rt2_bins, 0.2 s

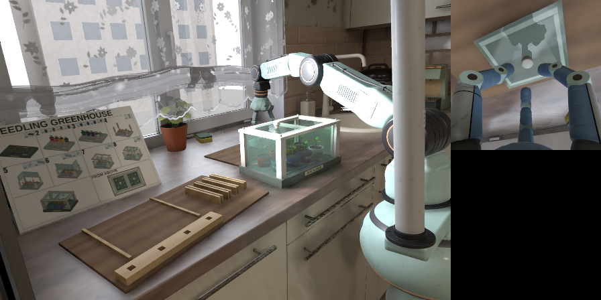R 674 -184 82, 9 -2 -100, 76 64 6, 40, tips 0 -28 147, 24 14 147, -25 14 147. Base. Camera -251 848 397, 72 -63 -28, -67 -74 -7

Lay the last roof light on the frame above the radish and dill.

0 129 130 113 128 128 128 182 128 128 128 128 128 128 128 128 128 128 128 128
